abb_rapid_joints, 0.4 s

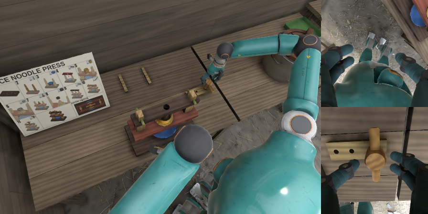R joints 112 95 -104 108 -83 65 -34, 460 -395 98, 0 0 -100, -37 -93 0, 52, tips 0 -35 146, 12 34 147, -12 34 147. L joints 150 78 -72 128 -43 98 21, 291 148 402, 0 1 -100, 39 -92 -1, 71, tips 0 45 146, 12 -43 147, -12 -43 147. Torso joints 387. Base. Camera 283 298 1020, 25 -38 -89, -73 -68 9
T_ROB_R: MoveAbsJ [112.0,95.3,-104.1,108.4,-82.7,64.9,-34.4], vmax, fine, tool0;
T_ROB_R: g_MoveTo 51.6;
T_ROB_R: Set_thumb [0.0,-34.5,146.0];
T_ROB_R: Set_index [11.5,34.0,146.6];
T_ROB_R: Set_middle [-11.5,34.3,147.0];
T_ROB_L: MoveAbsJ [149.6,77.5,-72.3,127.8,-42.9,98.3,21.1], vmax, fine, tool0;
T_ROB_L: g_MoveTo 70.6;
T_ROB_L: Set_thumb [0.0,44.5,145.6];
T_ROB_L: Set_index [11.5,-43.3,146.7];
T_ROB_L: Set_middle [-11.5,-43.1,146.7];
Set_torso [386.9];
Set_base [0.0,0.0,0.0];

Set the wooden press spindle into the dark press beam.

T_ROB_R: MoveAbsJ [109.2,93.6,-104.7,107.5,-84.2,61.6,-33.7], vmax, fine, tool0;
T_ROB_R: g_MoveTo 34.3;
T_ROB_R: Set_thumb [0.0,-24.6,146.1];
T_ROB_R: Set_index [11.5,26.0,146.7];
T_ROB_R: Set_middle [-11.5,25.3,147.0];
T_ROB_L: g_MoveTo 71.0;
T_ROB_L: Set_thumb [0.0,44.7,145.6];
T_ROB_L: Set_index [11.5,-43.4,146.6];
T_ROB_L: Set_middle [-11.5,-43.4,146.7];
Set_base [0.1,0.2,0.0];
